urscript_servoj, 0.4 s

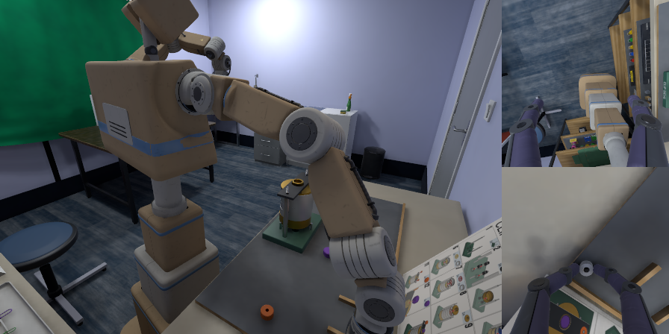R joints -7 85 -105 52 26 30 56, -36 -737 30, 0 0 -100, 65 76 0, 19, tips 0 -17 146, 0 19 147. L joints 129 10 -120 90 -67 38 -103, 410 148 353, 0 0 -100, 0 -100 0, 126, tips 0 75 146, 0 -74 147. Torso joints 604. Base. Camera -373 -790 590, 66 64 -38, 69 -72 0
servoj([-0.1212, 1.4893, -1.8361, 0.9112, 0.4571, 0.5227, 0.9746]) # right
rq_move(216) # right
set_thumb([0.000, -0.017, 0.146]) # right
set_index([0.000, 0.019, 0.147]) # right
servoj([2.2473, 0.1683, -2.1031, 1.5646, -1.1743, 0.6628, -1.7913]) # left
rq_move(0) # left
set_thumb([0.000, 0.075, 0.146]) # left
set_index([0.000, -0.074, 0.147]) # left
set_torso([0.604])
set_base([0.000, 0.000, 0.0000])

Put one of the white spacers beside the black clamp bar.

servoj([-0.0932, 1.5127, -1.8341, 0.9541, 0.4199, 0.5139, 0.9429]) # right
rq_move(252) # right
set_thumb([0.000, -0.007, 0.141]) # right
set_index([0.000, 0.002, 0.140]) # right
